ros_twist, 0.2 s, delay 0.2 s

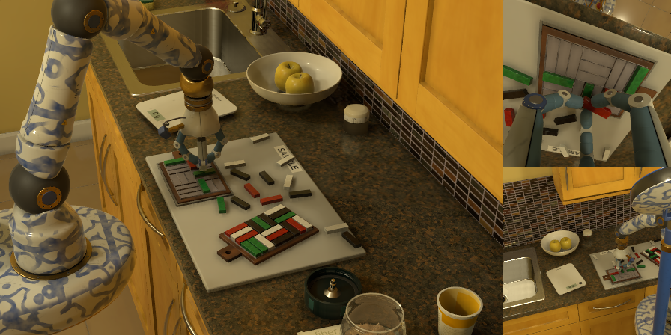R 419 151 48, 1 -1 -100, 22 98 0, 15, tips 0 -15 132, 14 7 132, -14 7 133. Base. Camera 12 -1372 1056, 27 79 -54, 94 -33 -1

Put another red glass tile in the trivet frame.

twist: {linear: {x: -0.059, y: -0.021, z: -0.013}, angular: {x: 0.01, y: 0.00, z: 0.36}}
gripper: {position: 0.012}
thumb: {thumb_x: 0.000, thumb_y: 0.000, thumb_z: 0.000}
index: {index_x: 0.000, index_y: 0.000, index_z: 0.000}
middle: {middle_x: 0.000, middle_y: 0.000, middle_z: 0.000}
cmd_vel: {linear: {x: 0.000, y: 0.000}, angular: {z: 0.00}}
